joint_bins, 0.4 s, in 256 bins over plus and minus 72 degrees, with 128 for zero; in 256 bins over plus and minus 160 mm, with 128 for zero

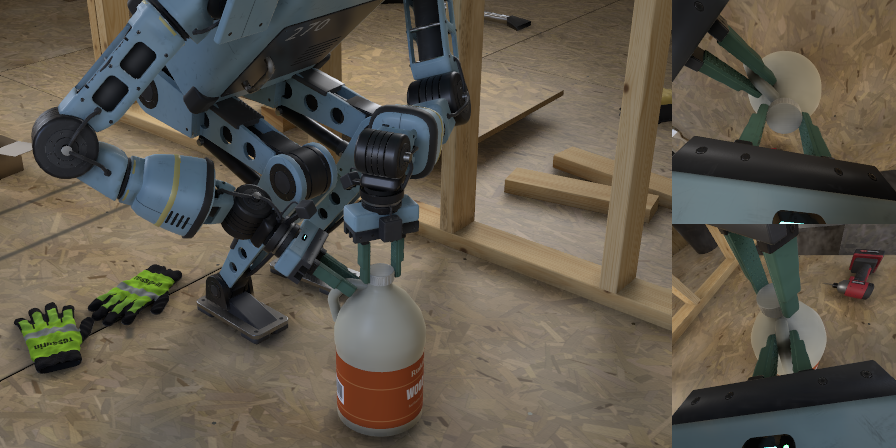R joints 18 48 -43 119 -54 -27 77, 363 -184 256, 74 38 -55, 46 -89 0, 18. L joints 74 -17 -69 75 20 -99 46, 409 -160 287, -1 -1 -100, 44 90 -1, 44. Torso joints 7. Camera 1279 -1221 1081, -60 66 -46, 74 67 -2

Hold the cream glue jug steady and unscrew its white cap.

128 128 128 128 128 128 128 0 127 128 129 129 127 128 203 79 128
